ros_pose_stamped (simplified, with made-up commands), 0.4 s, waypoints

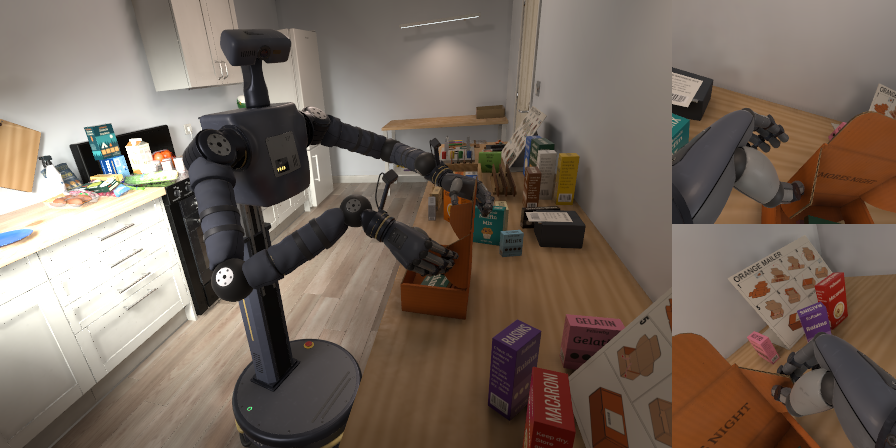R 653 -148 1027, 65 54 -54, 65 -76 1, 0, tips 16 38 124, 21 50 125, 4 51 124, -13 52 121, -27 49 109. L 635 119 1037, 34 -81 -47, -92 -39 1, 55, tips 15 -12 125, 21 -82 125, 4 -82 125, -13 -83 122, -27 -85 109. Base. Camera 842 -834 1401, -52 77 -38, 85 52 -10
right_pose: {position: {x: 0.6534, y: -0.1483, z: 1.0269}, orientation: {x: -0.823, y: -0.305, z: -0.451, w: 0.160}}
right_gripper: {position: 0.0000}
right_thumb: {thumb_x: 0.0159, thumb_y: 0.0383, thumb_z: 0.1236}
right_index: {index_x: 0.0209, index_y: 0.0504, index_z: 0.1246}
right_middle: {middle_x: 0.0042, middle_y: 0.0512, middle_z: 0.1244}
right_ring: {ring_x: -0.0126, ring_y: 0.0519, ring_z: 0.1214}
right_little: {little_x: -0.0272, little_y: 0.0486, little_z: 0.1093}
left_pose: {position: {x: 0.6351, y: 0.1190, z: 1.0370}, orientation: {x: 0.719, y: -0.470, z: 0.425, w: 0.287}}
left_gripper: {position: 0.0547}
left_thumb: {thumb_x: 0.0147, thumb_y: -0.0123, thumb_z: 0.1246}
left_index: {index_x: 0.0208, index_y: -0.0820, index_z: 0.1253}
left_middle: {middle_x: 0.0042, middle_y: -0.0821, middle_z: 0.1253}
left_ring: {ring_x: -0.0126, ring_y: -0.0828, ring_z: 0.1216}
left_little: {little_x: -0.0275, little_y: -0.0853, little_z: 0.1088}
base: {forward: 0.0000, left: 0.0000, turn_left: 0.000}

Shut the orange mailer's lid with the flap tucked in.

right_pose: {position: {x: 0.6538, y: -0.1483, z: 1.0265}, orientation: {x: -0.824, y: -0.304, z: -0.451, w: 0.161}}
right_thumb: {thumb_x: 0.0194, thumb_y: 0.0618, thumb_z: 0.1132}
right_index: {index_x: 0.0197, index_y: 0.0381, index_z: 0.1191}
right_middle: {middle_x: 0.0042, middle_y: 0.0432, middle_z: 0.1204}
right_ring: {ring_x: -0.0117, ring_y: 0.0468, ring_z: 0.1190}
right_little: {little_x: -0.0280, little_y: 0.0492, little_z: 0.1092}
left_pose: {position: {x: 0.6375, y: 0.0845, z: 1.0376}, orientation: {x: 0.651, y: -0.557, z: 0.385, w: 0.343}}
left_gripper: {position: 0.0499}
left_thumb: {thumb_x: 0.0153, thumb_y: -0.0180, thumb_z: 0.1246}
left_index: {index_x: 0.0209, index_y: -0.0791, index_z: 0.1253}
left_middle: {middle_x: 0.0041, middle_y: -0.0803, middle_z: 0.1253}
left_ring: {ring_x: -0.0126, ring_y: -0.0809, ring_z: 0.1216}
left_little: {little_x: -0.0275, little_y: -0.0834, little_z: 0.1088}
base: {forward: -0.0001, left: 0.0000, turn_left: 0.000}
